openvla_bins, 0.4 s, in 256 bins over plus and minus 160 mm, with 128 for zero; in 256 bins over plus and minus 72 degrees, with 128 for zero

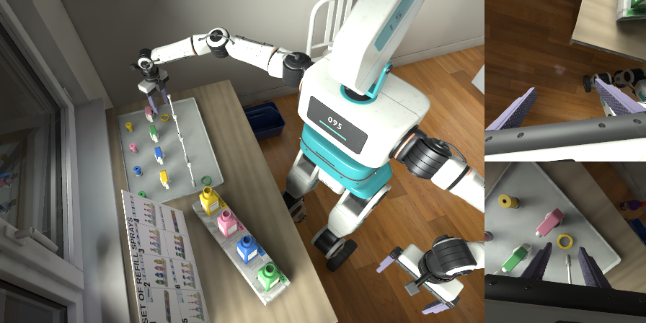R -365 -251 1484, 2 56 83, 56 -69 45, 58. L 427 333 867, 2 56 83, -66 -61 43, 128. Base. Camera 1168, -2 -56 -83

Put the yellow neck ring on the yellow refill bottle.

129 140 147 128 128 128 115 128 128 128 128 128 128 255 128 128 128
